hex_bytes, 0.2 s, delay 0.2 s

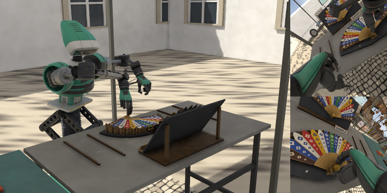R -114 676 1986, -1 100 0, 20 0 -98, 31, tips 14 24 124, 24 69 125, 6 71 125, -10 40 60, -22 41 54. L -20 637 2222, 0 100 0, -65 0 76, 17, tips 17 -24 107, 17 -69 108, 7 -43 74, -10 -40 66, -21 -39 60. Base. Camera 757, 0 28 96, 100 1 0

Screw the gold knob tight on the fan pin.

8057EC7FA80B7FC31CA878008008008008008008008008008017FD8107FD80380F800800800800800800D25800800800800800800800800800800800800800800800800800800
